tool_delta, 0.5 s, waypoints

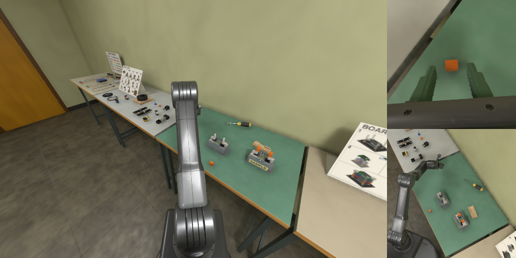R 0 572 923, 2 78 63, 100 0 -3, 44. Base. Camera 618, 0 61 79, 100 0 0

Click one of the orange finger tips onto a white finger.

R499500529500500500500 B500500500
